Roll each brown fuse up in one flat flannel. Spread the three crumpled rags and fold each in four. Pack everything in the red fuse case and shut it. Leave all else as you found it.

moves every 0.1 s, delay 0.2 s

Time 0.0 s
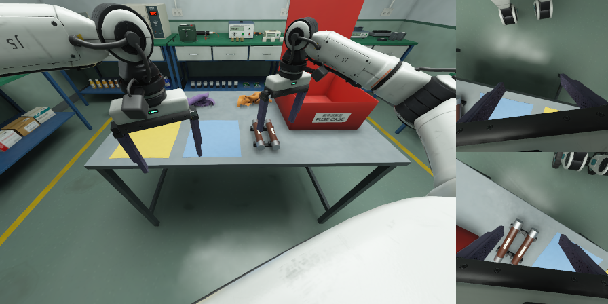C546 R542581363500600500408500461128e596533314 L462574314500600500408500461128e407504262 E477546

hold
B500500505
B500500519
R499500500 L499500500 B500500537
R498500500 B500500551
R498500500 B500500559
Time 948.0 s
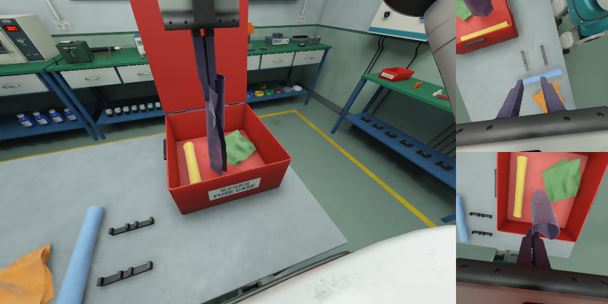C545 R482537333504599490595500530003e543486302 L410535277517598505516502401040e369510218 E482545

R472503492e473503492
R481506494
R488509496
R495511499
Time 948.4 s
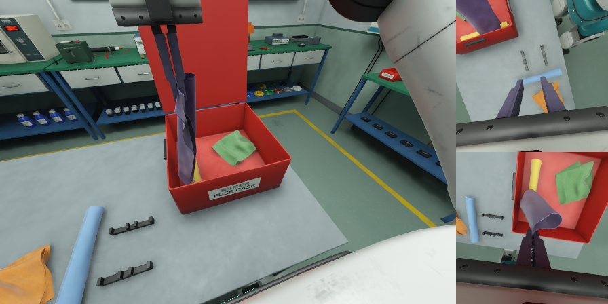C545 R470537329504599490595499530003e531488299 L410535277517598505516502401040e369510218 E482545

R501513501
R510514503
R518514506
R526514509
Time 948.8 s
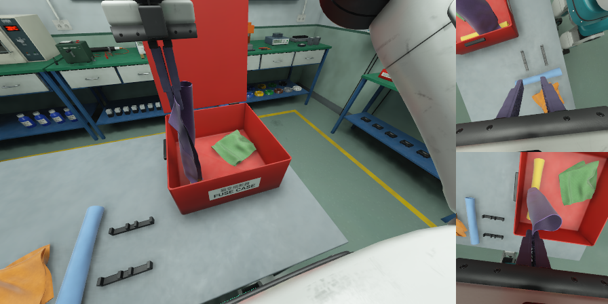C545 R470543329504599490595500530003e534489301 L410535277517598505516502401040e369510218 E482545

R532515511
R537517512
R539519512
R539523512
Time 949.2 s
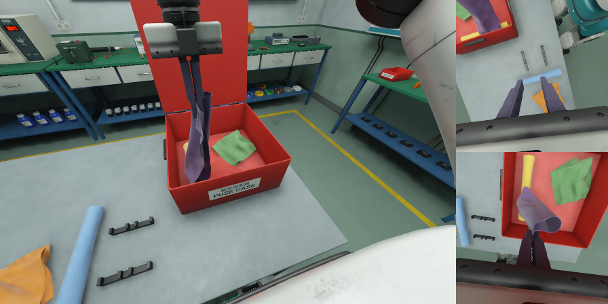C545 R484550333503599490595500530003e548489305 L410535277517598505516502401040e369510218 E482545

R538526512e534506504
R538529512500500499500
R536530512500500498500
R535532511501500497500
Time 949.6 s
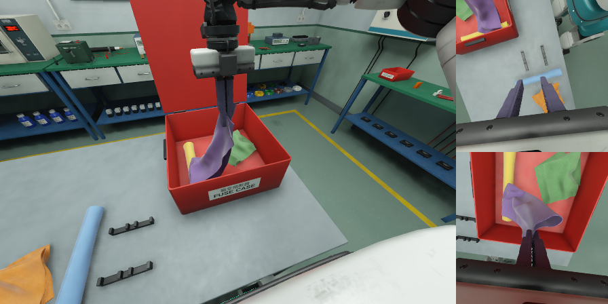C545 R501561338503599490595500530003e564493308 L410535277517598505516502401040e368510218 E482545

R533533511502500496500
R531534510502501495500
R529535509501501495500
R526536508501500495500
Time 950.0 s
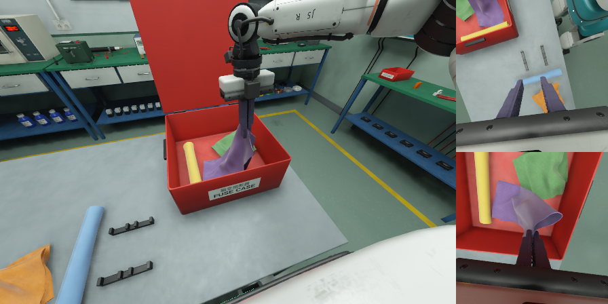C545 R515576343509599492595494530003e573498309 L410535277517598505516502401040e368510218 E482545

R525536508502500495500
R523534507502500496500e510518505
R520531507502500496500e508518505
R515527505501500496500
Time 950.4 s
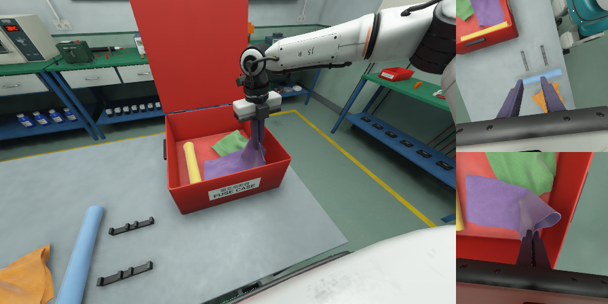C545 R527592347516599494595487530003e577505311 L410535277517598505516502401040e369510218 E482545

R511522504e502513504
R506512502501500499500e504510502
hold
hold
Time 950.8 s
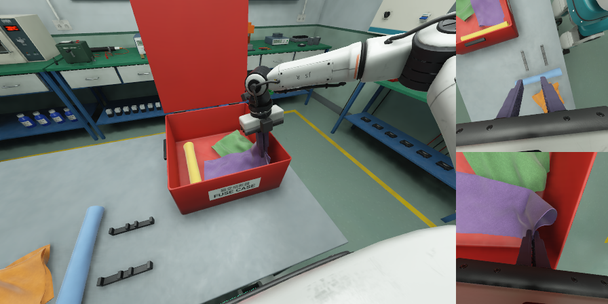C545 R532601348519598495594483529003e578511313 L410535277517598505516502401040e368510218 E482545

hold
R500490500499500502500
R500480500499500504500
R500476500499500505500
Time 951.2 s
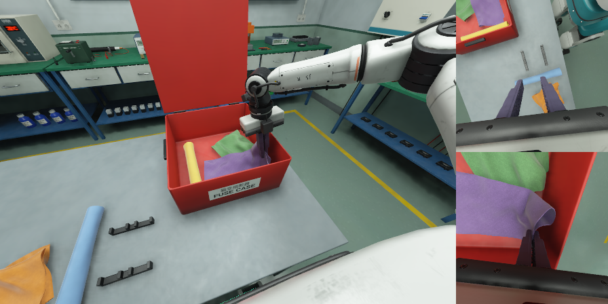C545 R532599348518598495594484530003e579511312 L410535277517598505516502401040e369510218 E482545

R499477499498500505500
R495479500498501503500
R490484498499502500500
R484489498501502497500
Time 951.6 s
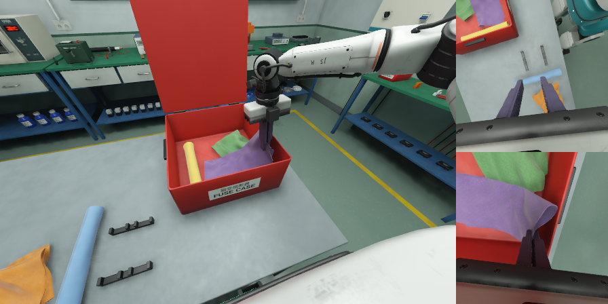C545 R531589348512599493595491529003e583508310 L410535277517598505516502401040e368510218 E482545

R479494497502502495500
R474501497503502493500
R471508498503502491500
R470515498503503491500e453501507
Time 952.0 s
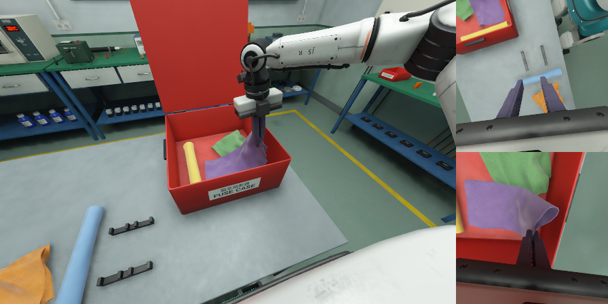C545 R522587347518598495595484526003e573505312 L410535277517598505516502401040e368510218 E482545

R470521497504503491500
R472524498504502492500
R475527498504502492500
R478528498504502493500
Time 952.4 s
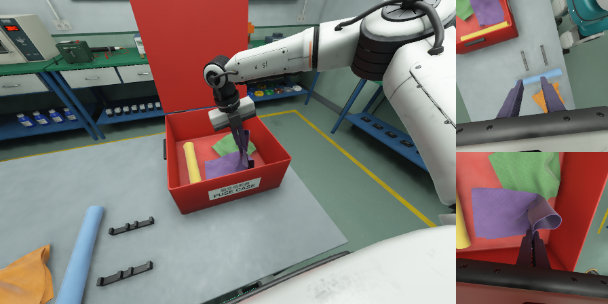C545 R509595346532595498593469521003e552508315 L410535277517598505516502401040e369510218 E482545

R481525499503501494500
R489515500
R497505500501500499500
hold
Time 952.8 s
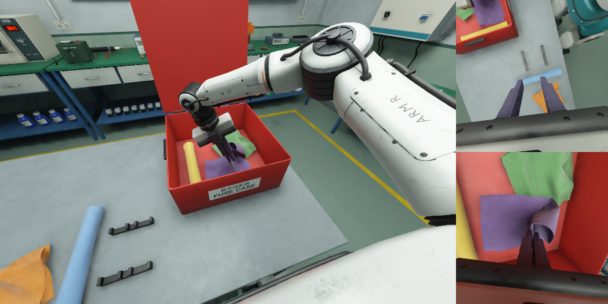C545 R501605345541591501590460518003e537516315 L410535277517598505516502401040e369510218 E482545

hold
hold
hold
hold
hold
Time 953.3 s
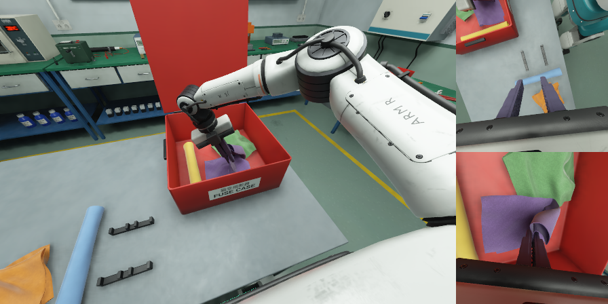C545 R501605345541591502590460518003e537516315 L410535277517598505516502401040e369510218 E482545

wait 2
R509486501499498500500
R518472502499497500500
R525465502498496501500
R529464502497496502500
R532465503497496503500
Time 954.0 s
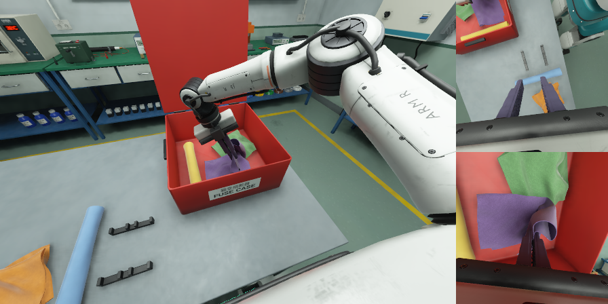C545 R506597346540592502589460521003e546509315 L410535277517598505516502401040e368510218 E482545

R534468503497496503500
R532472504497498504500
R529477504498500504500
R525482504498500502500e524491492
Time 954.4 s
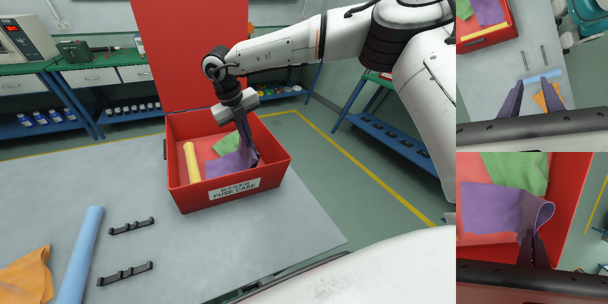C545 R521582347535594501590466528003e564501312 L410535277517598505516502401040e368510218 E482545

R519486504499500501500
R510492502
hold
R500500500
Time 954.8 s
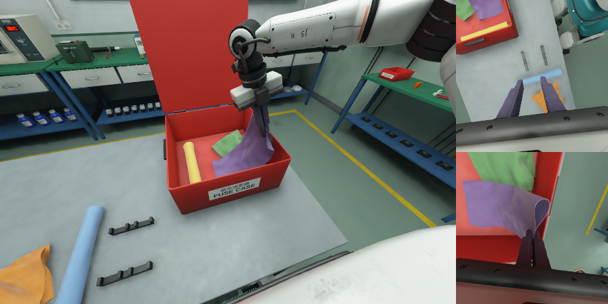C545 R530575349531595499591471528003e572498309 L410535277517598505516502401040e369510218 E482545

hold
hold
hold
hold
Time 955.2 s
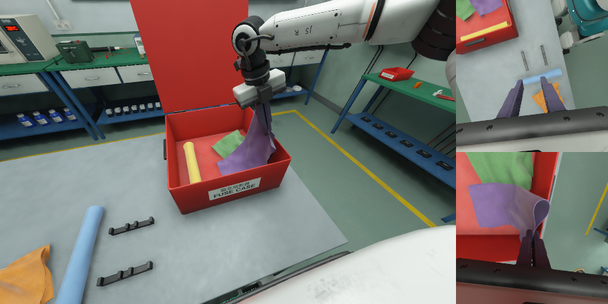C545 R531575349531595499591470528003e572498309 L410535277517598505516502401040e369510218 E482545

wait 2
R499509504498498494500
R497519507496496488500
R493524508498495486500
R489523506500495487500
R483521501501495488500
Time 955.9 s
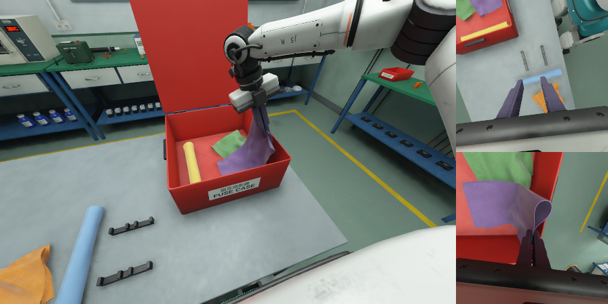C545 R530580351542591497586461533003e560503313 L410535277517598505516502401040e369510218 E482545

R478520498502495489500
R474522494502496491500
R472524492501498493500
R474525490501499496500
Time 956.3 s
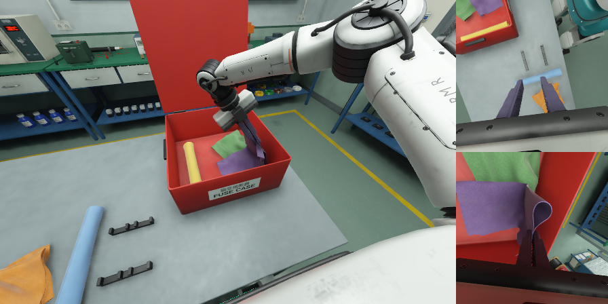C545 R521590351558582501575446538003e541510315 L410535277517598505516502401040e369510218 E482545

R475526489501499498500
R477525489501500499500
R480522490
R489513494
